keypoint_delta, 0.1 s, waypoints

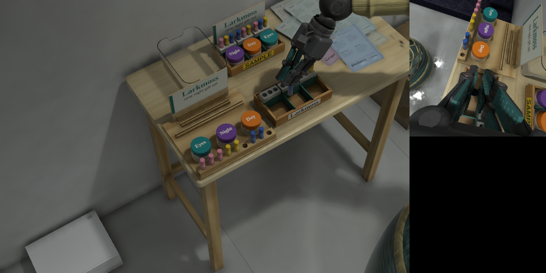R 146 1180 1024, -49 82 -30, -51 0 86, 12. Camera 1324, -5 81 58, 100 6 0

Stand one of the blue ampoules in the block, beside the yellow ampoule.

R527493544499503507504502499
